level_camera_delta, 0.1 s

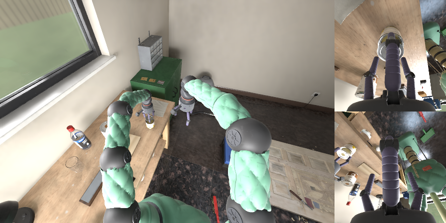R 105 603 505, 0 100 0, 94 0 -33, 102. L -147 815 680, 0 100 1, 94 0 -33, 69. Camera 924, 0 74 68, 100 0 0

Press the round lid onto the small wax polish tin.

R500500500500500500500 L500505500500500500487
